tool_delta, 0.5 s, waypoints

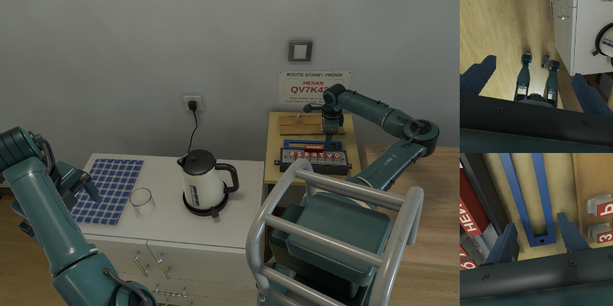R 298 886 854, 1 100 0, 13 0 99, 59. L -358 534 326, 0 100 0, 48 0 88, 110. Base. Camera 934, -6 74 67, 100 8 0

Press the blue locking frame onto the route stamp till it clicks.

R501500534500500500500 L500500500 B500500500
